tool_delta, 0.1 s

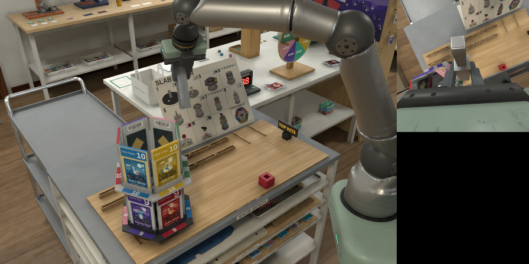R -59 435 1000, -13 91 39, 95 0 31, 27. Base. Camera 1741, -1 53 85, 100 2 0

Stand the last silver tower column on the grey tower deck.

R478461475506513489473 B500500500
